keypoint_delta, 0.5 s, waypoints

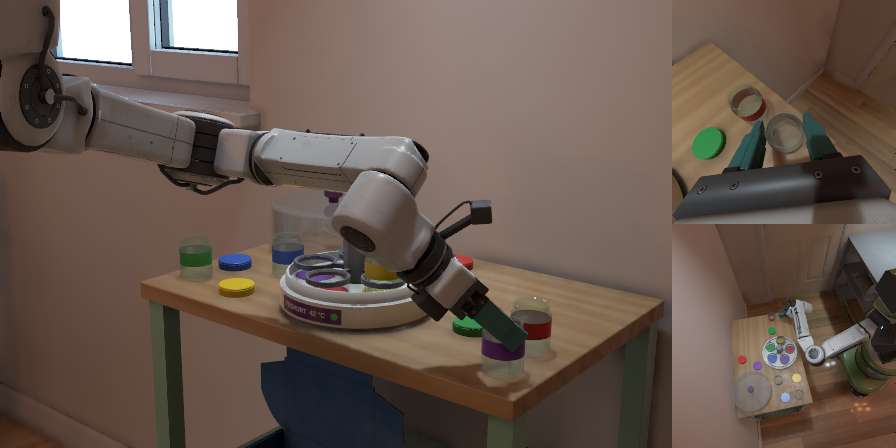R 204 410 1063, 73 67 15, 20 0 -98, 52. Camera 469, 0 25 97, 100 0 0

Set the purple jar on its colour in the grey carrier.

R500480501502501489498501512
